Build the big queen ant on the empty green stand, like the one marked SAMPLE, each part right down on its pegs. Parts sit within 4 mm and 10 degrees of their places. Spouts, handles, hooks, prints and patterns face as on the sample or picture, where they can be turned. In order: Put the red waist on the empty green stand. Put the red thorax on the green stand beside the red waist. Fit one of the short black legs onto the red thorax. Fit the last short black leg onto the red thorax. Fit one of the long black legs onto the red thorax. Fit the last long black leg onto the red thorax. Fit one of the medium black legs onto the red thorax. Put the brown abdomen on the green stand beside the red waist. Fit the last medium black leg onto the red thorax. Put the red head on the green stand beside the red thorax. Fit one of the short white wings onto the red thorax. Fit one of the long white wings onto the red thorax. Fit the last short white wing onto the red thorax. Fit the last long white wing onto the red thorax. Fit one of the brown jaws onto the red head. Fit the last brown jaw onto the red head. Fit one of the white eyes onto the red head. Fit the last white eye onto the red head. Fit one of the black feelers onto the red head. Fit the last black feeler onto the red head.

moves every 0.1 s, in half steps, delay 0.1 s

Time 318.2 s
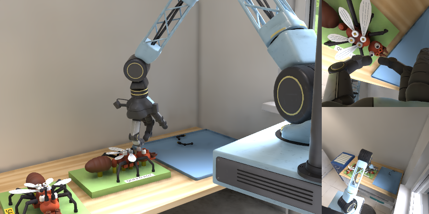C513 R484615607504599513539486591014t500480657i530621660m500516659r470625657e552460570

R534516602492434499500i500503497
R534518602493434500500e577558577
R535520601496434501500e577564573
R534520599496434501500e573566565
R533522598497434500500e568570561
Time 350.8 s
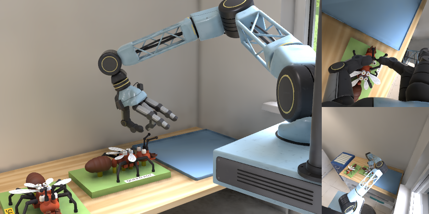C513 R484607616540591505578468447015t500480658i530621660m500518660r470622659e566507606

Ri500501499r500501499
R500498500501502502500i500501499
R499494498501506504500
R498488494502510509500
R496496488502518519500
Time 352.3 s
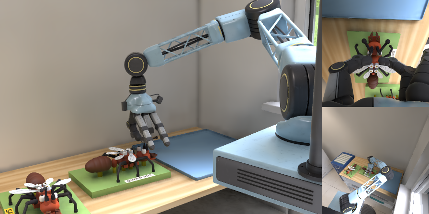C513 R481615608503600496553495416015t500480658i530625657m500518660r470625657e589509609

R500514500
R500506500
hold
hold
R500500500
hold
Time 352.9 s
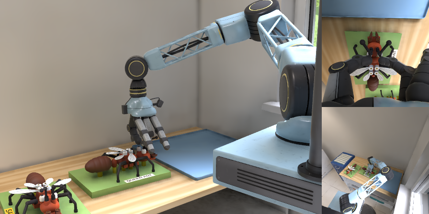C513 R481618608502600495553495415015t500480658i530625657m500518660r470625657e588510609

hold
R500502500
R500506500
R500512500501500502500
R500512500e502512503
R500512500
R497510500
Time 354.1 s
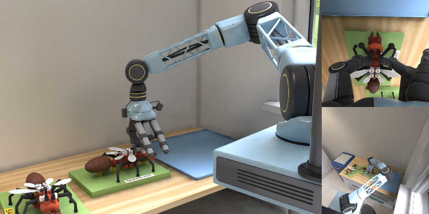C513 R480621608501600496553496415014t500481657i530625657m500518659r470625657e588513610

Rt500498502m500500501
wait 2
R502508499498500497500t500501502m500498501
R503504498t500502500i500498502m500495498r500498502
R503498498498500497500t500508497i500493506m500486493r500493506
R503488498t500514493m500478486r500493506
R500476500t500512494i500492506m500482490r500492506
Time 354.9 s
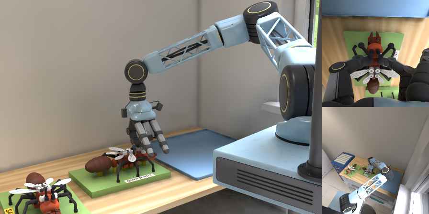C513 R480621608503600496553495415006t500483656i530623659m500512657r470623659e588512610

R500468500t500496503i500505496m500509506r500505496
R500472500i500507494m500510506r500507494e506492498
R500482500t500494503
R500492500t500497502
Ri500503497m500502501
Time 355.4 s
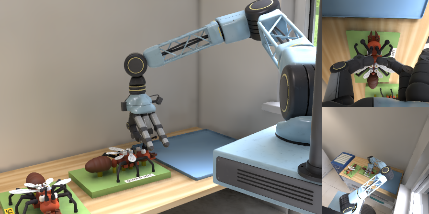C513 R480615608503600495553494415007t500484657i530623659m500514659r470624658e589510609

Rm500500501
hold
hold
R500472500t500497500m500503500
R500442500t500493500m500507500
R500426500t500490500m500510500e512462486
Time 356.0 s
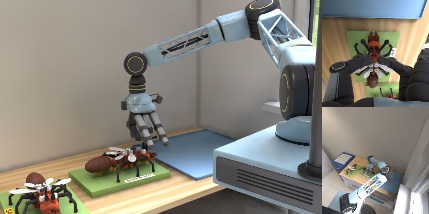C513 R480613608503600495553494415011t500482658i530622659m500516660r470625657e589509609

R500432500t500489500m500512500e510470487
R500448500t500488501m500512500e508478491
R500462500
R500476500t500494501
R500486500t500497500
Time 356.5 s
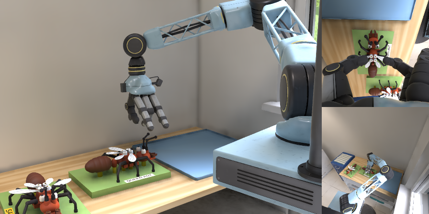C513 R480598608503600495553494415040t500468659i530622659m500531660r470625657e591501606

R500494500t500499499
Rt500499499
hold
hold
hold
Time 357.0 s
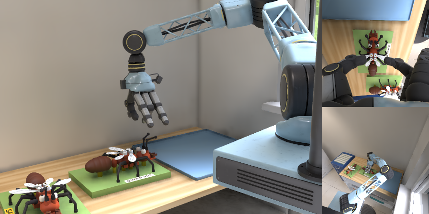C513 R480596608503600495553494415044t500465658i530622659m500533660r470625657e591500605

hold
hold
hold
hold
hold
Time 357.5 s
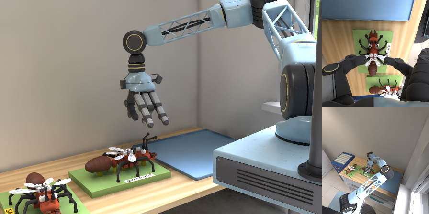C513 R480596608503600495553494415045t500465658i530622659m500533660r470625657e591500605

done
